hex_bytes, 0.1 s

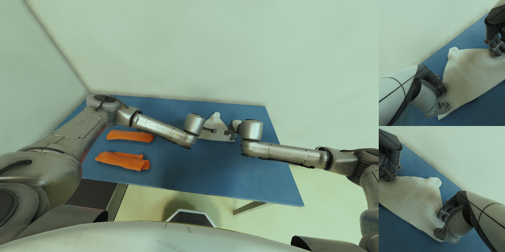R 238 591 421, 0 100 3, 11 -3 99, 23, tips 15 31 134, 25 71 135, 6 70 135, -11 70 132. L 49 591 445, 1 100 2, -11 2 -99, 23, tips 15 -31 134, 25 -70 136, 6 -70 135, -12 -70 131. Base. Head 6 50. Camera 740, 0 77 64, 100 0 0

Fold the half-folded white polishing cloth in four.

80080C803800800800FFF8168937B77F97A67DE8007D17EC8008008007FF7F0804800800800FFF8157677B77F98567DE8008307F1800800800800800800800800
